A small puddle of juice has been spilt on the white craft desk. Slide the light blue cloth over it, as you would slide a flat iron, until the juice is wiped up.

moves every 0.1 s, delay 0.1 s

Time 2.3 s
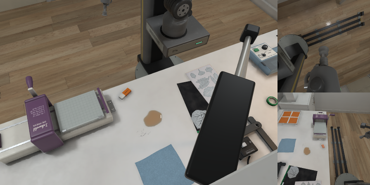C555 R461639452485594470407476472040e546580504

hold
B500495500
B500484500
B500469500
B500455500
B501446500
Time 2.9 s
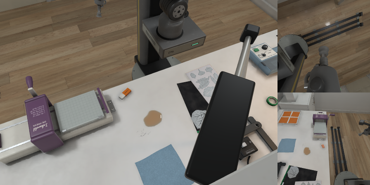C555 R452639449485594470407476473040e540580501

B501443500
B500446501
B500454501
B500465500
B500480500
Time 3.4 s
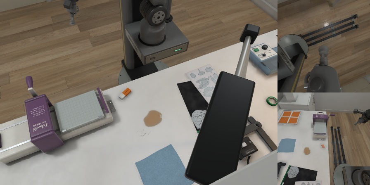C555 R426639438485594470407476472040e513580490

hold
hold
hold
hold
hold
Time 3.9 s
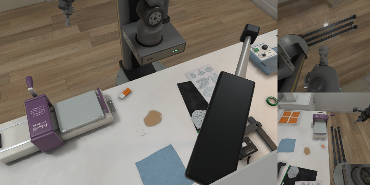C555 R423639437485594470407476472040e509580488

R508501490500498501500
R516503479499495502500
R523504470498492503500
R527504464498489503500
R531505460498488503500
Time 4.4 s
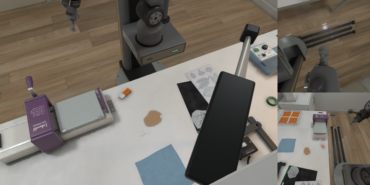C555 R431640426485593467411472464040e511580488

R532505459498489503500
R532505459498489503500
R532506458497489503500
R532507458496490503500
R532506459496491503500
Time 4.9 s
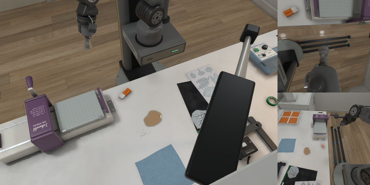C555 R448643403487591460422466448040e511580487

R531506459496491503500
R531507459495491502500
R532507459495492502500
R532507459495493503500
R531508459494493502500
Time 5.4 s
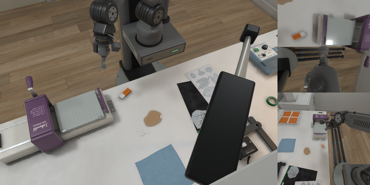C555 R465647380489587451433457439040e508580481

R531509459494493502500
R531509459494494502500
R532510459493494501500e488507476
R531511460493495501500e489509474
R530511460493496501500
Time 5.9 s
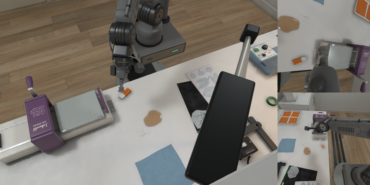C555 R482652357493580441442448437040e502583469

R531512460493496501500
R531513460493496501500
R530514460494496501500
R529515461494496500500
R529517461493497500500
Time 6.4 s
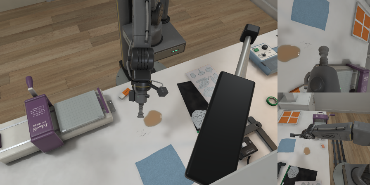C555 R499659335497573432448440439040e501590452

R529519462493497500500
R527521464494497500500
R522521468494498500500
R518518476494499500500
R512514484495500500500
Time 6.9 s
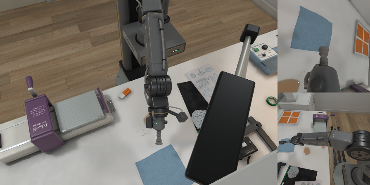C555 R514670315501565424451434443040e508602434

R505507492
hold
R499500500
hold
hold
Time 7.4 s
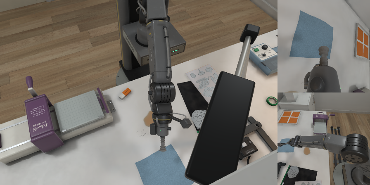C555 R516673312501562422451432445040e512605430

hold
R499509498
R498518496
R499524495
R499524496
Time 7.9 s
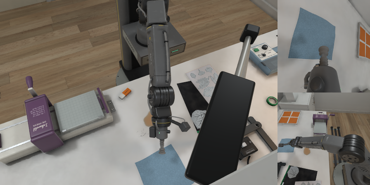C555 R515678311501562422451432445040e512607428

R499522497
R500518498
R500514499
R499511500
R499509500
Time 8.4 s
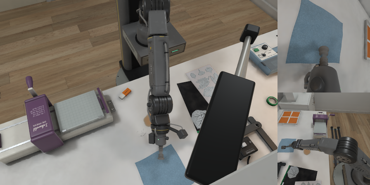C555 R515688310501562422451432445040e513613424

R500508500
R501506500
hold
R500500500
hold
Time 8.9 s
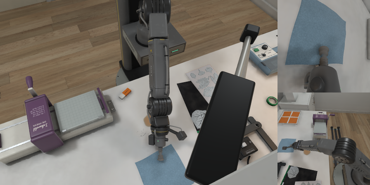C555 R515691310501562422451432445040e514614423

R500500501
R499501508
R498502516500501499500
R497502524
R496501529501500500500
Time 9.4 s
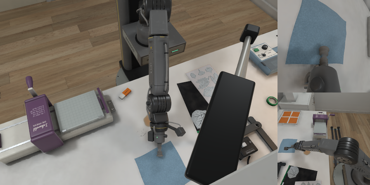C555 R514691315501562422450432446040e514612424

R495500532502501500500e507481517
R495500532
R497501530
R496501527501501501500
R497501523502501501500
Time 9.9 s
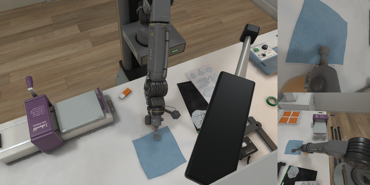C555 R512692332500563423450433445040e517602433

R498500520
R497500517501500500500
R498500516
R498500514
R499500513501501500500
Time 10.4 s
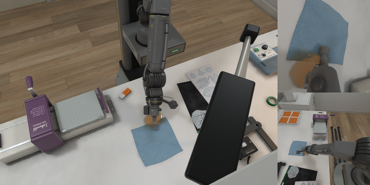C555 R511692342499565424450434445040e518597439

R499501513
R498501514
R497500513
R498500513501500500500
R498500513
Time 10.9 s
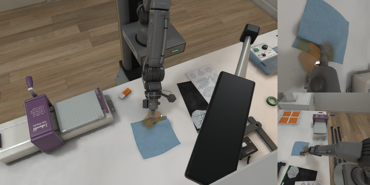C555 R510692349498565424449434444040e519594444

R498500514501501500500
R498500514
R499501513
R498500513
R497500513501501500500
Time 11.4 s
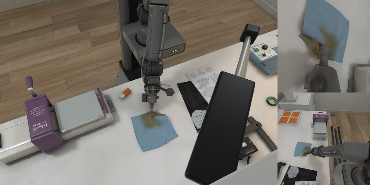C555 R509692357498566425449435444040e519591448

R496500513
R495500512501501500500
R493501512501502500500
R492501511500502500500
R491500510500502500500
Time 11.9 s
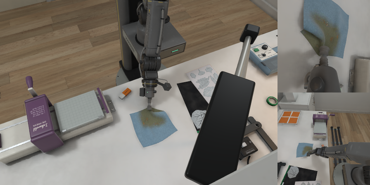C555 R507692364496567426447436444040e518589452

R489500508500503500500
R489500507501503500500
R488500506501503500500
R487500504500503500500
R487500503500503500500
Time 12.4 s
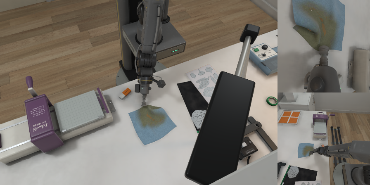C555 R501692368492568427444436447040e516588454

R487500502500503500500e500500499
R489500500500503500500e501501498
R493500499e500501499
R497500500
hold
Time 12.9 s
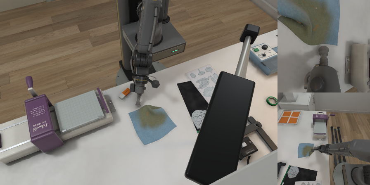C555 R495692368489568427442436449040e516588454

hold
R494500499500501500500
R489500497500502500500
R488500496499502500500
R490500495499502500500
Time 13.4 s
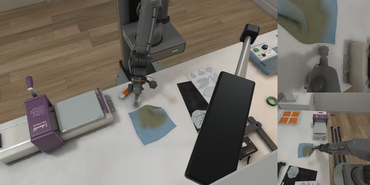C555 R492692368488567427441436451040e515588453

R490500494500503500500
R491501494
R492500493500502500500
R492500492
R494500491499501500500
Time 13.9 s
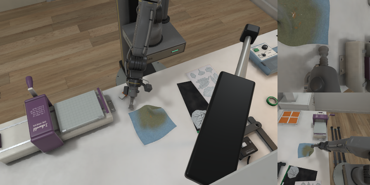C555 R487692364485567427439436453040e513589451

R494500491
R495500491
R496500490
R498500490
R498500490
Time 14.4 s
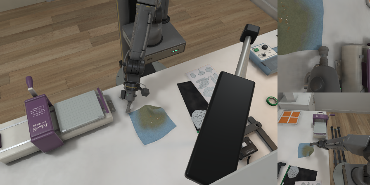C555 R484692359484567427439435454040e512591448

R499500489499500500500
R500500489
R500500489
R500500489
R500501489
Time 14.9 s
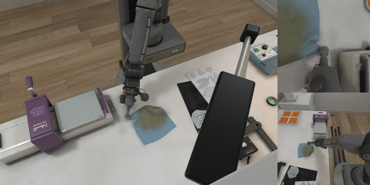C555 R484692353484566427439435455040e511593444

R500500489499499501500
R499500489
R500500489
R500500490
R500500490
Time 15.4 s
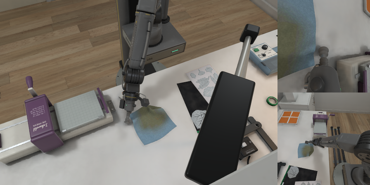C555 R484692347484565426440434455040e510596441

R500500489499499500500
R500500489
R500500489
R500500489
R500500489
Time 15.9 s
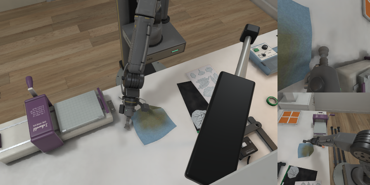C555 R484692341485565425440434455040e509598438

R500501489
R500501489499499500500
R500500490
R500500489
R500500489
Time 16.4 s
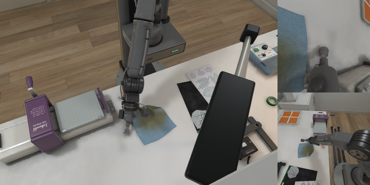C555 R484692336486564425441434455040e508601435

R500500489
R500500489499500500500
R500501488
R500500486499499500500
R500501483
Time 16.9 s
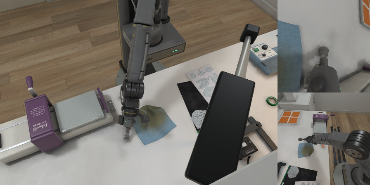C555 R484692329486564424441433455040e507604432

R499501481
R500500477499499500500
R500500473
R499501470499499500500
R500500468498499500500
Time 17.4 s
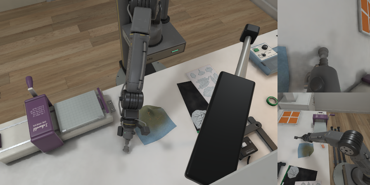C555 R483692316487563423441433455040e503610426

R499500467
R500501469
R499501475499499501500
R500500482
R500500491499500500500
